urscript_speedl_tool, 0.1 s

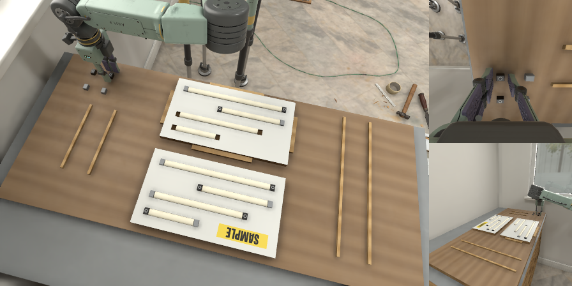R -317 693 519, 0 100 0, -22 0 -97, 30. Base. Camera 737, 3 93 37, 100 -3 0

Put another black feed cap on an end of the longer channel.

speedl(in_tool([0.000, 0.000, 0.000, 0.00, 0.00, 0.00]), a=5)
rq_move(255)
set_base([0.000, 0.000, 0.00])
